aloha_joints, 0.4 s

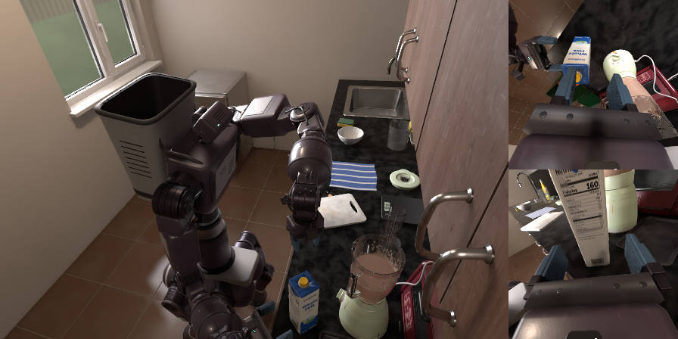R joints 4 2 43 110 -86 85 -74, 461 -376 103, 71 71 0, 71 -71 0, 94. L joints 120 11 -86 74 -69 79 -149, 510 -232 318, 0 -1 -100, 81 58 0, 52. Torso joints 226. Camera 613 -850 1054, -29 75 -59, 95 30 -8
[2.100, 0.185, -1.508, 1.299, -1.197, 1.379, -2.596, 0.55, 0.066, 0.028, 0.750, 1.914, -1.501, 1.486, -1.284, 1.00, 0.226]

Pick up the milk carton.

[2.100, 0.186, -1.508, 1.299, -1.197, 1.379, -2.596, 0.55, 0.080, 0.018, 0.637, 1.928, -1.561, 1.367, -1.270, 1.00, 0.226]
